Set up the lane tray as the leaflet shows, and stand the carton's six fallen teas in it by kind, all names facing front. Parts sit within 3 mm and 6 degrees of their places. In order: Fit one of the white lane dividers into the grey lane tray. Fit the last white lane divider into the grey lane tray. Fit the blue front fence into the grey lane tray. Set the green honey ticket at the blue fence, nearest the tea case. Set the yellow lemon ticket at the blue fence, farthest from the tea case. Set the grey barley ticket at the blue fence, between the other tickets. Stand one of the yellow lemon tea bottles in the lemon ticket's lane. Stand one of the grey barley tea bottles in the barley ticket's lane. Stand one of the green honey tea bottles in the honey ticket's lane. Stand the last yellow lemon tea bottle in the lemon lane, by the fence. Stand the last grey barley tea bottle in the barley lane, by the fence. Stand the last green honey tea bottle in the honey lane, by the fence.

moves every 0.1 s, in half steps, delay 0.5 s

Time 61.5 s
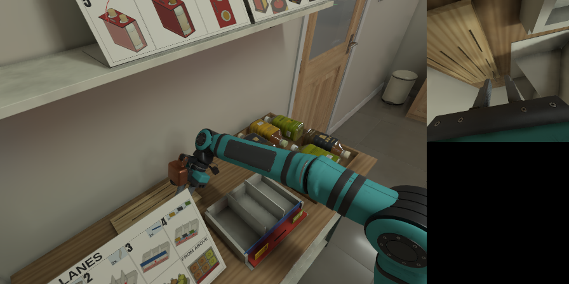C540 R453668372448571453567500426029

R470520473
R489516488
hold
hold
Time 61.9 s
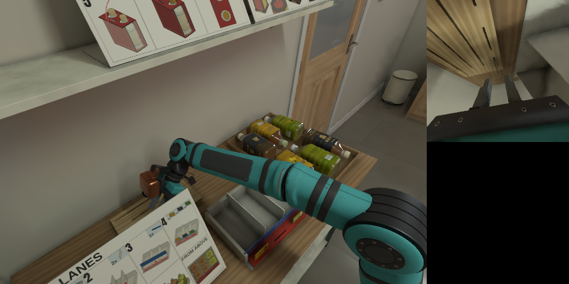C540 R433669359448571453567500426029

R501498499
hold
hold
R501504499
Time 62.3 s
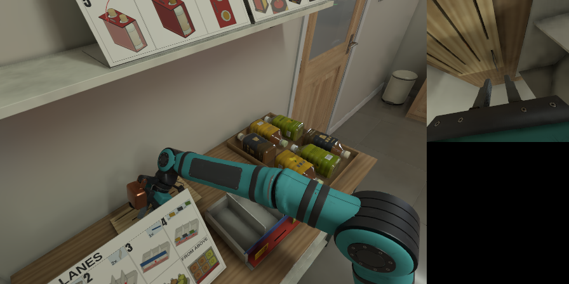C540 R427672354447571453567500426029

R501512499
R501528499
R501540499
R501550499
R501550499
R501542499
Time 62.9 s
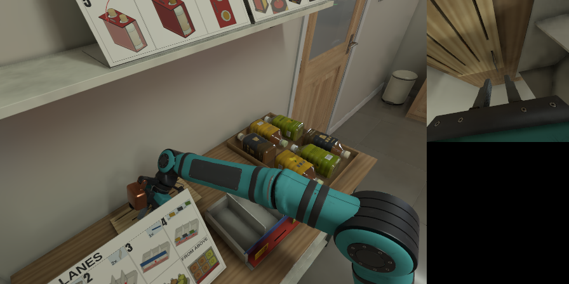C540 R427673354447571453567500426029

R503530500
R503516500
hold
R501500499
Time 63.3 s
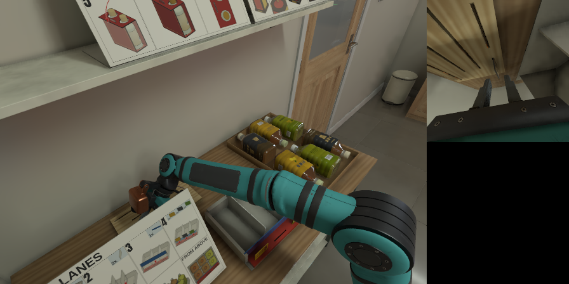C540 R427680354447571453567500426029

R501498499500500500471
hold
hold
hold
